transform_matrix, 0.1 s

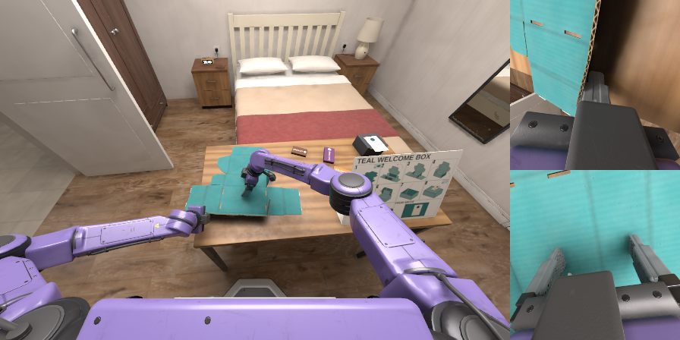R 574 46 19, 2 34 -94, 100 -4 0, 94. L 417 209 23, 49 -10 -87, -87 3 -50, 0. Base. Head 0 52. Camera 122 0 715, 62 0 -79, 0 -100 0
right matrix: 0.039 0.999 0.016 0.574 0.938 -0.042 0.343 0.046 0.343 0.001 -0.939 0.019; gripper: 0.094
left matrix: -0.077 -0.868 0.491 0.417 -0.995 0.035 -0.096 0.209 0.066 -0.496 -0.866 0.023; gripper: 0.000
base: 0.000 0.000 0.000
head: -0.001 0.907

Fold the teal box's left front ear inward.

right matrix: 0.039 0.999 0.016 0.573 0.940 -0.042 0.339 0.046 0.339 0.001 -0.941 0.008
left matrix: -0.075 -0.888 0.453 0.441 -0.995 0.035 -0.096 0.211 0.069 -0.458 -0.886 0.028
head: 0.001 0.907
